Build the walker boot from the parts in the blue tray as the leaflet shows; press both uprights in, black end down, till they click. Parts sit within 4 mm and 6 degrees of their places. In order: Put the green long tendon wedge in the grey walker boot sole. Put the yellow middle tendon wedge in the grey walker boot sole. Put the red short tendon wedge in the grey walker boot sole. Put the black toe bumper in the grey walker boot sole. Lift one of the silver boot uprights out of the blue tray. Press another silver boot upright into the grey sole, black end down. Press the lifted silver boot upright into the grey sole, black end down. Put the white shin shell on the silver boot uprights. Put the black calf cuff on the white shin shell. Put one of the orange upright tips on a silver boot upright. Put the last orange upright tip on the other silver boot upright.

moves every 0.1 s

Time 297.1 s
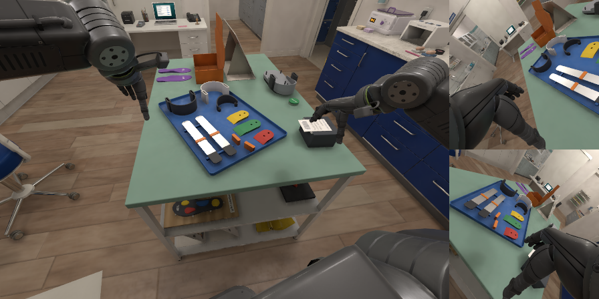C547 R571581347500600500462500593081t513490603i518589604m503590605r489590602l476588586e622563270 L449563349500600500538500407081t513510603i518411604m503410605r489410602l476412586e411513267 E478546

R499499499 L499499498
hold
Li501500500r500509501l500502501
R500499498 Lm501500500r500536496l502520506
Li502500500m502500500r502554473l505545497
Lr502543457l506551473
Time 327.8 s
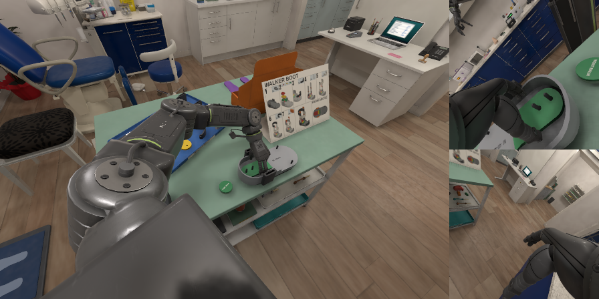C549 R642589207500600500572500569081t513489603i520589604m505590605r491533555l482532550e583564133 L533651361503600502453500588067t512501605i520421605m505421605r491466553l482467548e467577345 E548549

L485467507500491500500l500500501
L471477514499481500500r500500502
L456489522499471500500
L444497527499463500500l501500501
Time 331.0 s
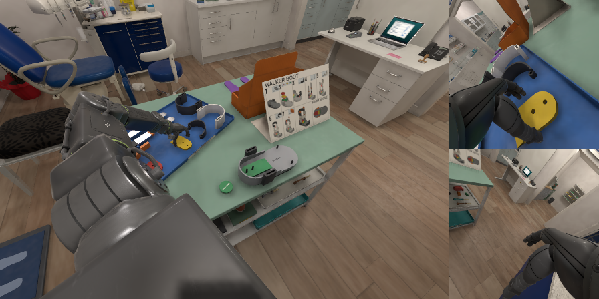C549 R643589207500600500572500569081t513489603i520589604m505590605r491533555l482532550e583564133 L447662405500600500443500418070t512502604i520420605m505419605r492466556l482467550e424568333 E548549

L499513499e502516496
hold
hold
hold
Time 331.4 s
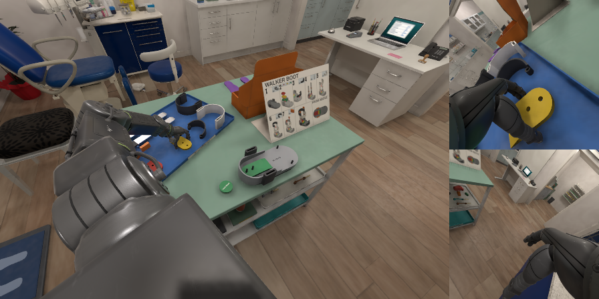C549 R643589207500600500572500569081t513489603i520589604m505590605r491533555l482532550e583564133 L446665405500600500443500418070t512502604i520420605m505419605r492466556l482467550e425572333 E548549

hold
hold
Lt500497500i500503500m500503500
Lt500492500i500509500m500508500
Lt500488500i500512500m500512500
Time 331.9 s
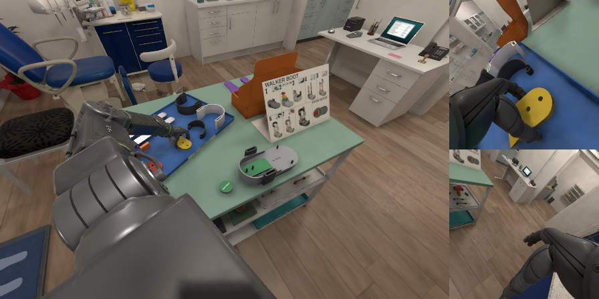C549 R643589207500600500572500569081t513489603i520589604m505590605r491533555l482532550e583564133 L446665405500600500443500418064t512499605i520424605m505421605r492466556l482467550e425572333 E548549

Lt500498500i500501500m500501500
Lt501489500i500504500m500503500r500500499l500500499
Lt502474498i499512500m500509499r500500497l500500498
Lt503462492i498520498m500517497
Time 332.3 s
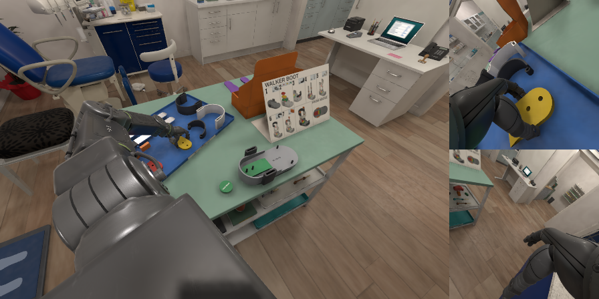C549 R643589207500600500572500569081t513489603i520589604m505590605r491533555l482532550e584564133 L446665405500600500443500418056t512494605i520426605m505426605r492466555l482467549e425572333 E548549

Ll500500498
Lt503463491i499522497m499519496r500500498l501500498
Lr500500498
Lr500500498l500500498
hold
Lr500500498l500500498
Le498504497
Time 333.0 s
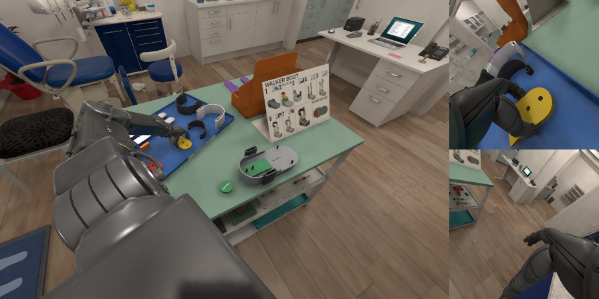C549 R643589207500600500572500569081t513489603i520589604m505590605r491533555l482532550e583564133 L446665405500600500443500418054t512493605i520427605m505427605r492467550l482467545e425572333 E548549

Lt503465492i498521498m500517497r500499498l500499498
Lt502467493i498519498m500516497
Lt502469493
Lt502472495i499517498m499514498r500499499l500499499
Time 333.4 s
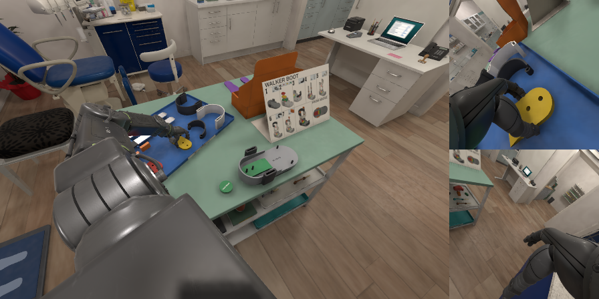C549 R643589207500600500572500569081t513489603i520589604m505590605r491533555l482532550e584564133 L446665405500600500443500418054t512493605i520427605m506427605r492466548l482466543e424573332 E548549

L500497499t502468493i499519498m499516497
L501488499
L504476497500502500500r500499499
L517465490500512500500m500515497
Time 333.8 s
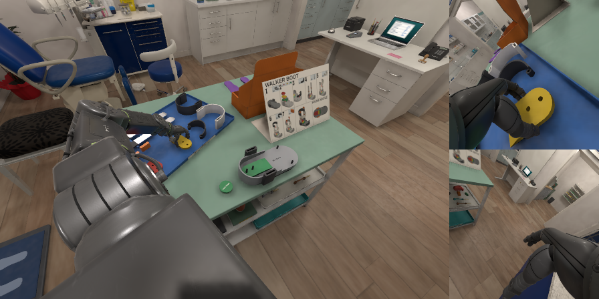C549 R643589207500600500572500569081t513489603i520589604m505590605r491533555l482532550e584564133 L447662405500600500443500418054t512494605i520427605m505427605r492465547l482465542e423570332 E548549

L532460481500523500500
L547458473500534500500
L557457467499541500500t503469494i498517498
L562457464499544499500t503470494m499514497
